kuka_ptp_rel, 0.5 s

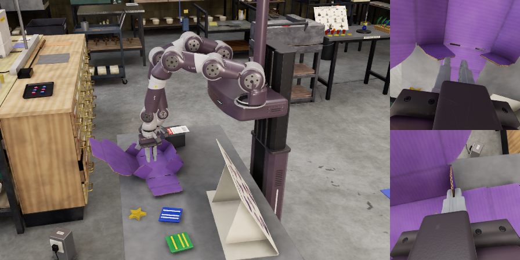R joints -1 67 31 88 4 -43 -4, 496 -190 67, 59 -4 -81, 1 -100 5, 2. L joints -22 75 -7 94 1 18 -65, 464 26 116, 0 0 -100, -100 -6 0, 19. Torso joints 895. Base. Camera 693 1549 1026, -25 -86 -45, -96 28 -1

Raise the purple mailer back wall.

R: PTP_REL {A1 -6.51, A2 4.62, A3 4.50, A4 -3.17, A5 11.79, A6 -15.90, A7 0.54}
R: GRIP(0.0)
L: PTP_REL {A1 1.29, A2 3.10, A3 -1.84, A4 -6.21, A5 -0.09, A6 4.96, A7 -1.20}
SET_torso({t1 2.1})
